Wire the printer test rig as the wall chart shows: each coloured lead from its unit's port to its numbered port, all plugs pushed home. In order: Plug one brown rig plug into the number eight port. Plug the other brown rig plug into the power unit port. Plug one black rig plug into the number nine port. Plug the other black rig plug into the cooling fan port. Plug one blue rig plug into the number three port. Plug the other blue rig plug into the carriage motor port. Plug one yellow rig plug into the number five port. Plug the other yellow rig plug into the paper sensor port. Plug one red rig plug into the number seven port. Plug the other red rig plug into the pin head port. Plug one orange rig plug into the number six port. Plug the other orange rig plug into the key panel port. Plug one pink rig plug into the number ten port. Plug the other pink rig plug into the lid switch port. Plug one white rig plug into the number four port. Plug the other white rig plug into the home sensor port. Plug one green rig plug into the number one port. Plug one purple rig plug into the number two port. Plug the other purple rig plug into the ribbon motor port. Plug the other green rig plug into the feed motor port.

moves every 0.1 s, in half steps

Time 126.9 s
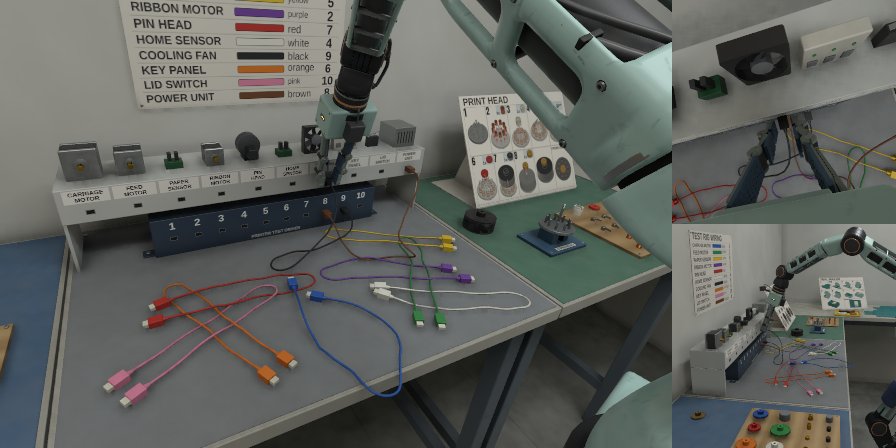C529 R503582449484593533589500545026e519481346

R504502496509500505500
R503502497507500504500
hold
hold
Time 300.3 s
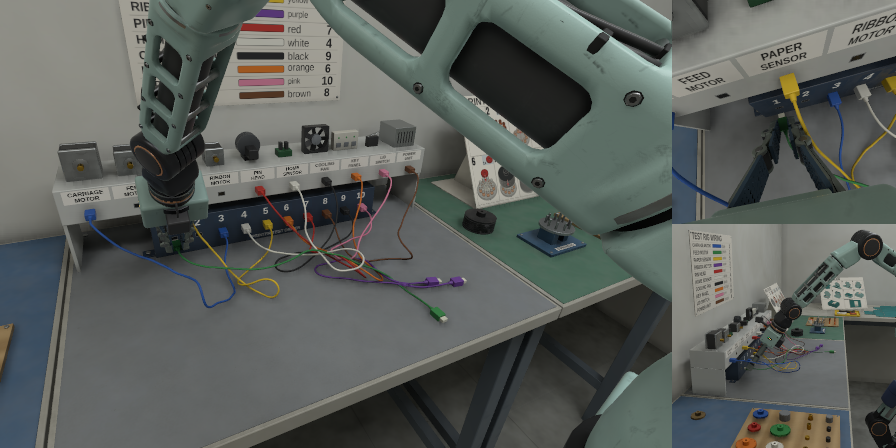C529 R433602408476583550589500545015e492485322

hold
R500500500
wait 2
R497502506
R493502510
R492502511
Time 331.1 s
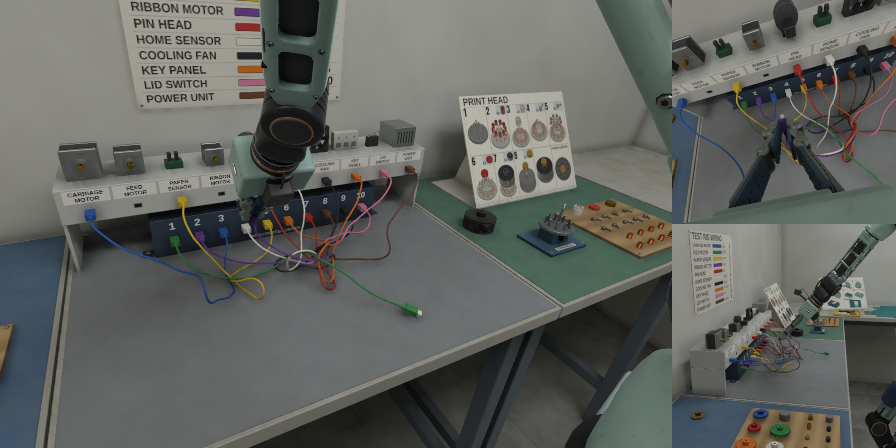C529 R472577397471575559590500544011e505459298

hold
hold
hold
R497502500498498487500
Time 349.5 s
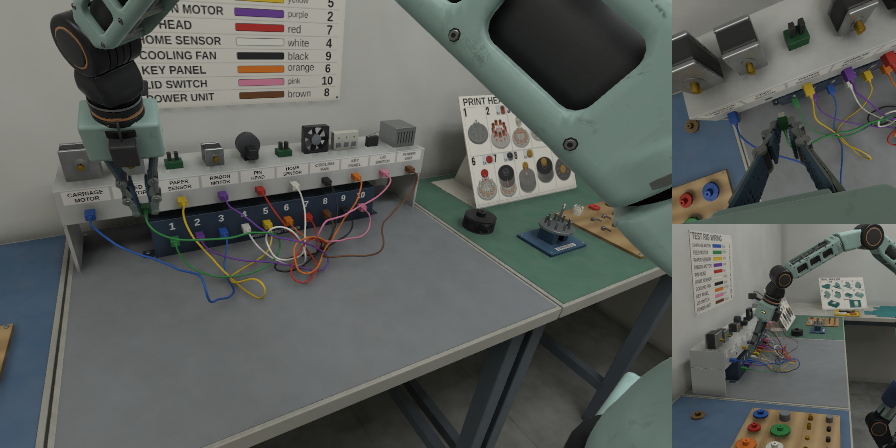C529 R425579400486592536592499539015e499479325

R476518522
R486514517
R496506507501500501500
R500498500
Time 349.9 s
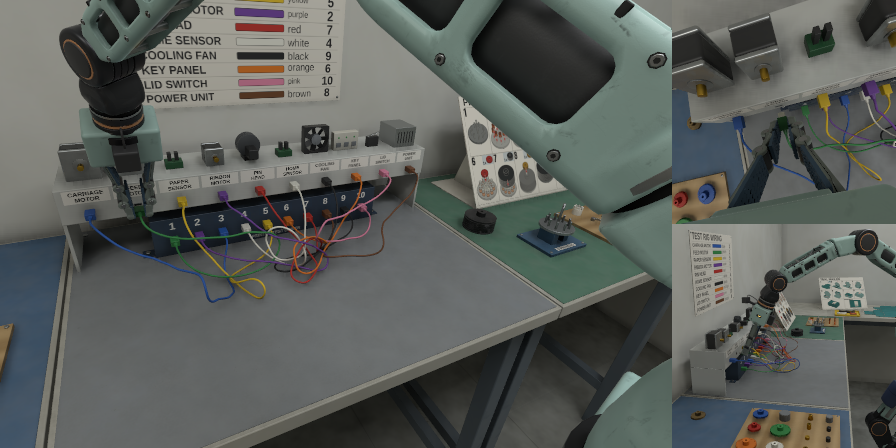C529 R422581403483592536589500545015e498483328

hold
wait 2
R500500500
hold
hold
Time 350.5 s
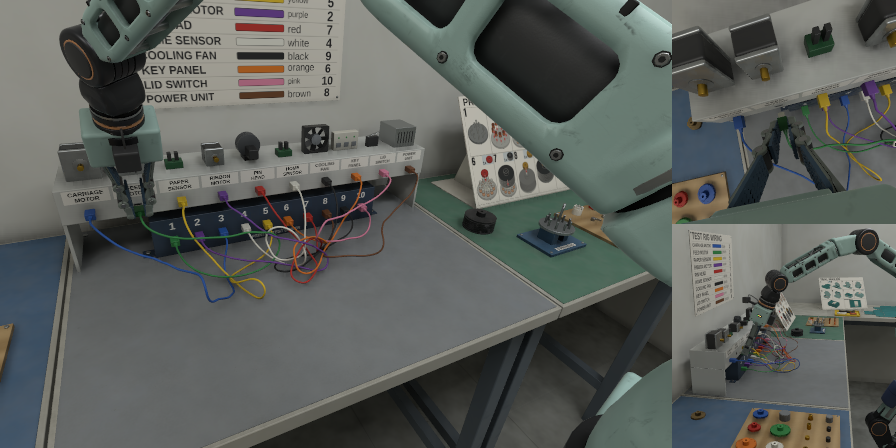C529 R422581403482592536589500545015e498483328

R497500506
R493502510
R493504513
R493506510
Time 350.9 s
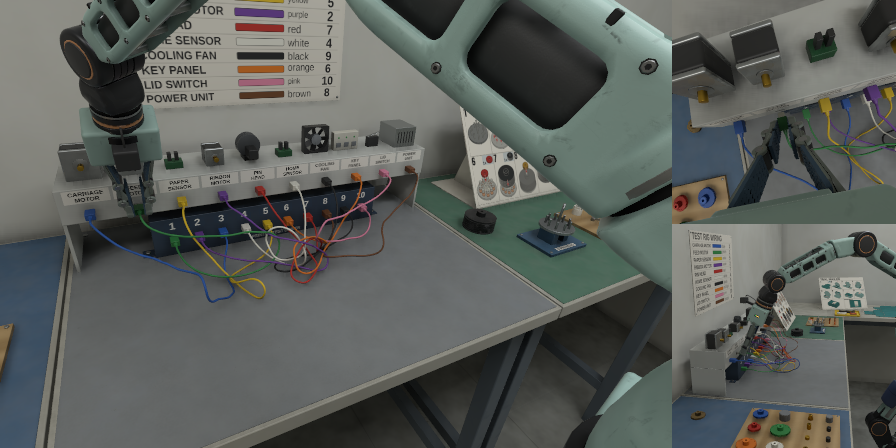C529 R421582405483592536589500545015e497485329

R495506509
R496504507
R497502506
R496502507
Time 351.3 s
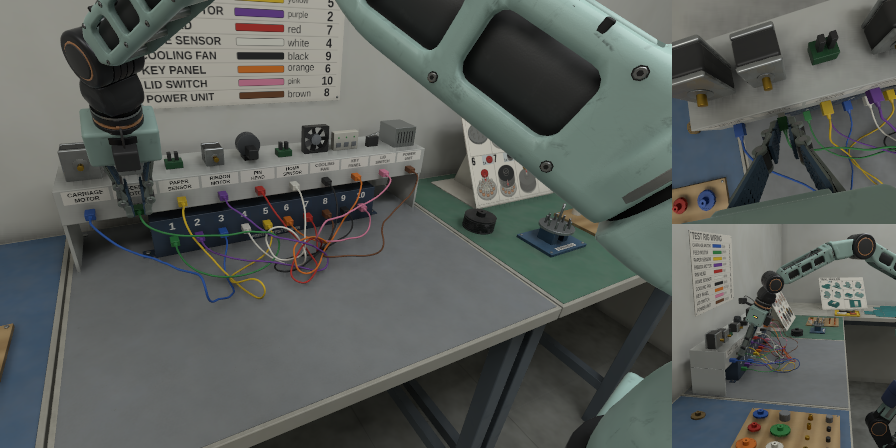C529 R420582406483592536589500545015e497487330

hold
hold
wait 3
R495504511
R493504516
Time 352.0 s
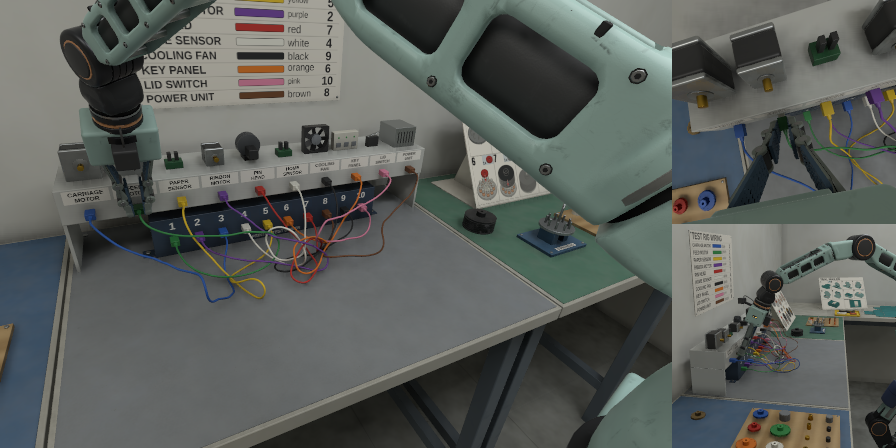C529 R420582407483592535589499545015e496488331

R491504521
R488504524
R488504524
hold
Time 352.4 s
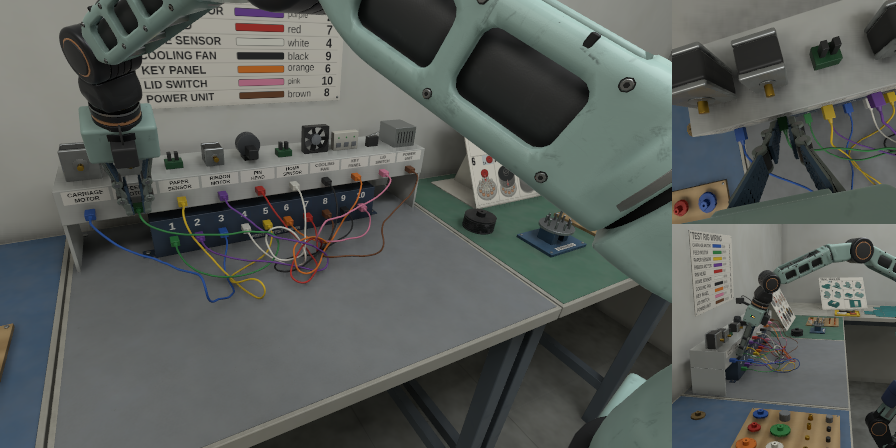C529 R419582408484592534589499545015e496491332

hold
hold
R496504510
R501502501
R503500497
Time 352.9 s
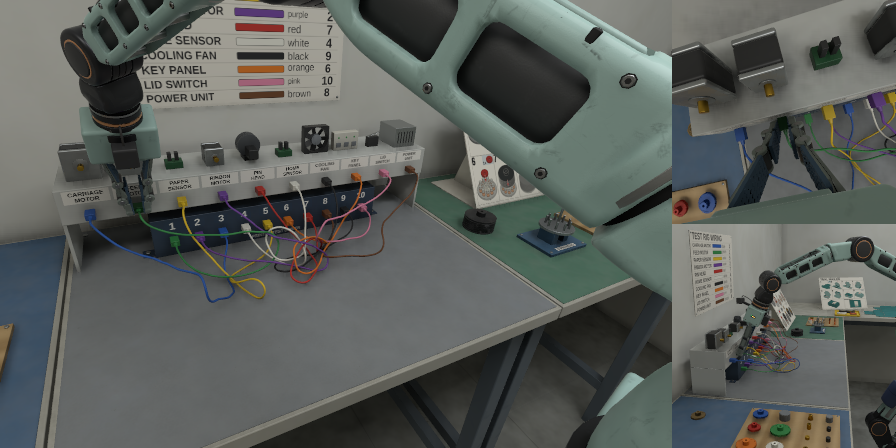C529 R419582408483592536589500545015e496489331

R504500496
hold
hold
hold
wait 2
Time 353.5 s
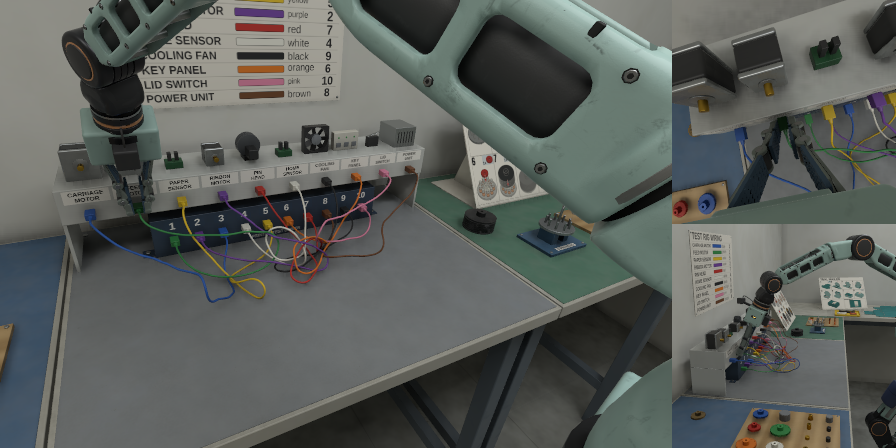C529 R419582408482591536589500545015e497488331

R504500496499500499510
hold
hold
hold
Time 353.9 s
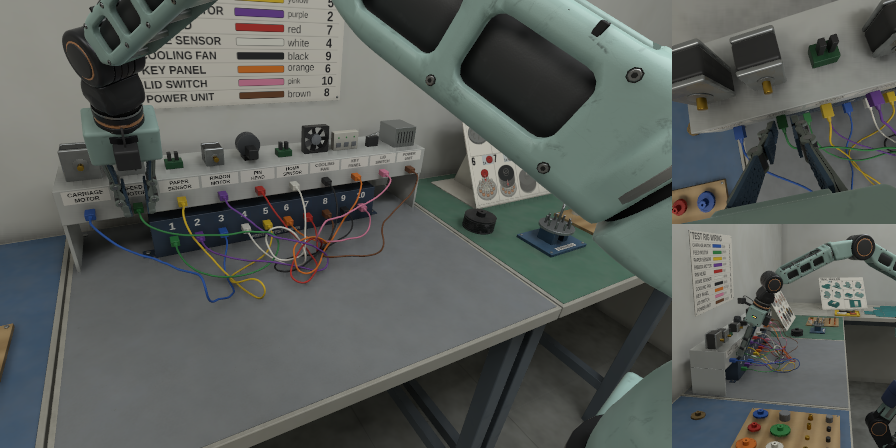C529 R420582407482592536589500545025e497488331

R501490496
R505474489
R521452481
R543432475
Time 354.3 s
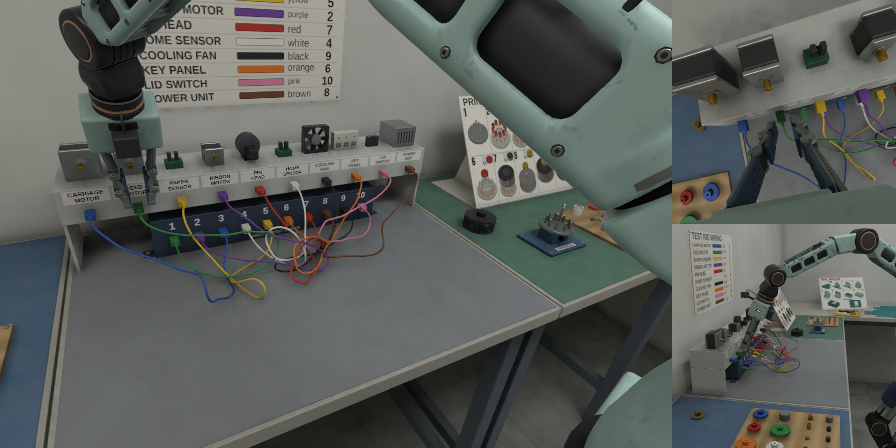C529 R423575404482592536589500545025e499482329

R572428483
R598438497
R615456513
R618468524
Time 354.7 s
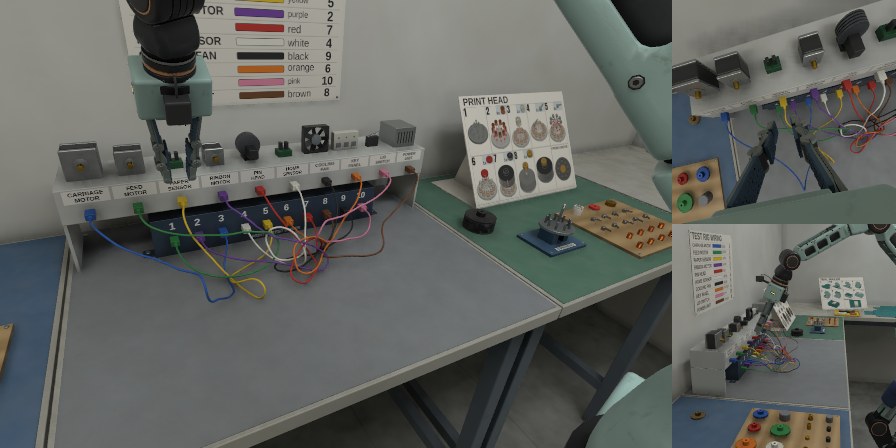C529 R444563404482591536589500545025e513464324

R621478533496500499500
R620486537
R618494539
R617496540
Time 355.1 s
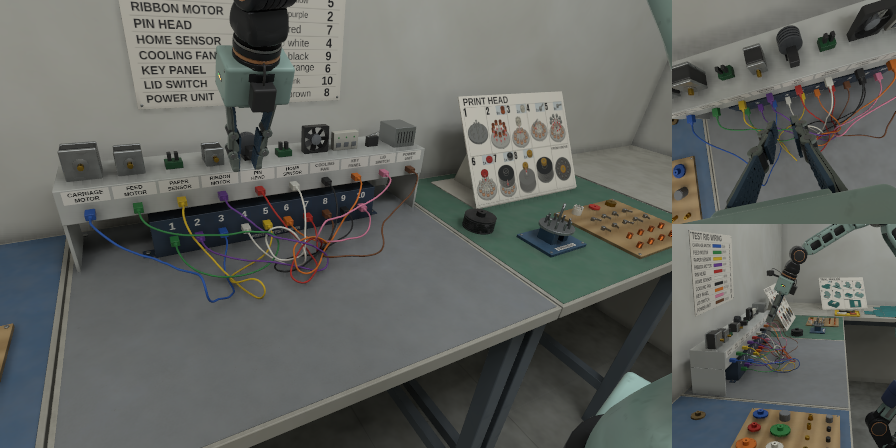C529 R471560412482592535589501545025e529456325

R607498539
R588500535497502497500
R570502528
R553502523
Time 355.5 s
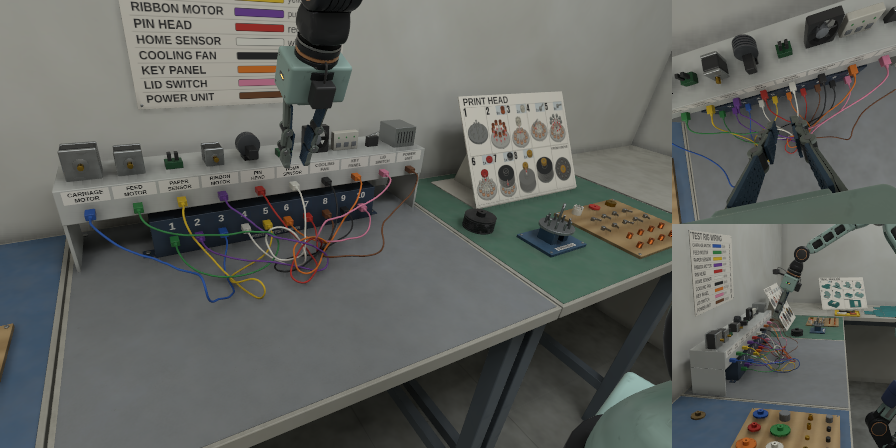C529 R489560419483593533589500545025e539454327

R533500512
R514500505
hold
hold
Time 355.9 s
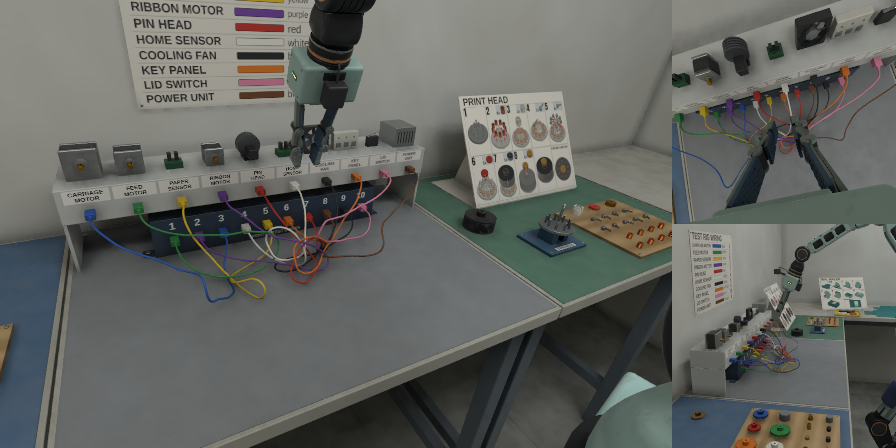C529 R492560420483593533589500545025e541454328

hold
hold
hold
hold
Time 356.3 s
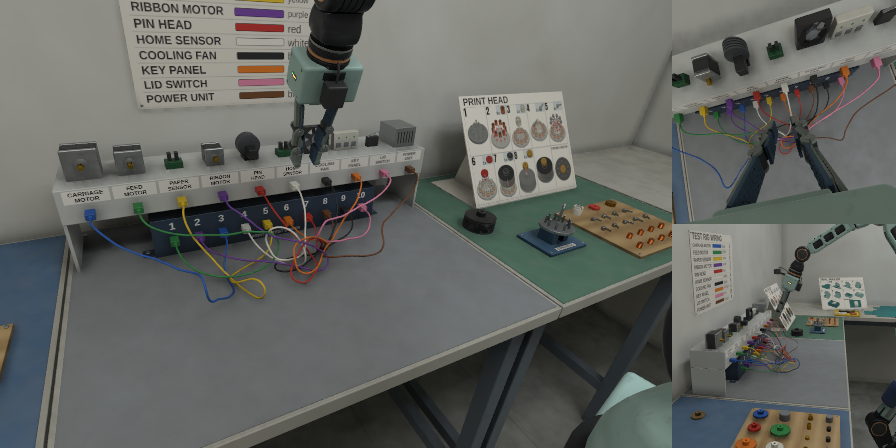C529 R492560420483593534589500545025e540454328

hold
hold
hold
hold
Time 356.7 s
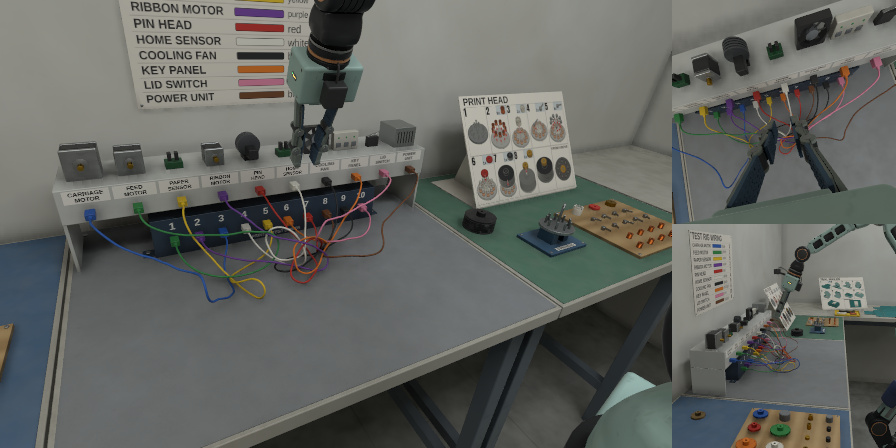C529 R492560420483593534589500545025e540454328

done
